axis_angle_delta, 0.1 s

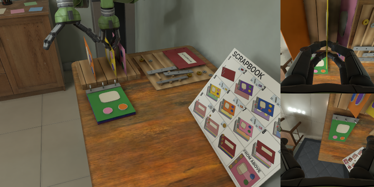R 552 -300 241, 34 0 -94, -23 97 -8, 126, tips 18 -101 127, 18 101 129, -18 102 129, -18 -103 128. L 421 -129 165, -1 0 -100, -3 100 0, 0, tips 18 4 145, 18 -7 146, -18 -6 146, -18 5 146. Base. Camera 1465 -309 654, -77 24 -59, 30 95 0

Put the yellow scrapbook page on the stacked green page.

right position: 0.0 0.4 0.0; rotation: 0.87 0.49 0.00 0.8; thumb: 0.0 0.0 0.0; index: 0.0 0.1 -0.1; middle: 0.0 0.0 0.0; ring: 0.0 0.0 0.0
left position: 0.0 0.0 1.0; thumb: 0.0 -2.5 -1.6; index: 0.0 3.7 -2.6; middle: 0.0 3.8 -2.8; ring: 0.0 -3.8 -2.8
base: 0.0 0.0 0.0
